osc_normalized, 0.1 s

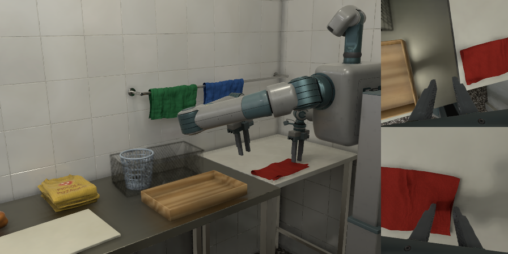R 526 -249 30, 0 7 -100, 8 -99 -7, 40. L 495 154 162, 1 -21 -98, 6 -98 21, 37. Base. Camera -841 1286 710, 83 -51 -24, -53 -85 -2

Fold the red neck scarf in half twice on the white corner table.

[-0.007, -0.005, -0.011, 0.000, 0.000, 0.000, 0.38, 0.000, 0.000, 0.000, 0.000, 0.000, 0.000, 0.43, 0.000, 0.000, 0.000]
